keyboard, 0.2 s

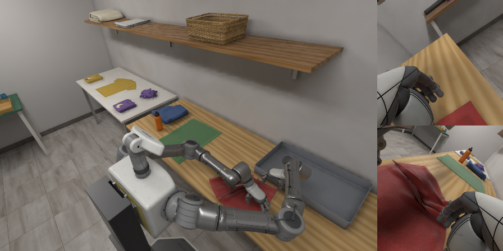R 394 1051 790, -5 100 4, -73 -7 68, 70, tips 12 8 134, 25 95 136, 6 93 136, -11 95 131. L 266 1050 652, 0 100 0, -73 0 68, 69, tips 12 -9 134, 25 -94 136, 6 -94 135, -11 -95 132. Base. Camera 1131, -5 58 81, 100 9 0

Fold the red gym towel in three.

R> f1 x1 L> f1 middle 1 0 0
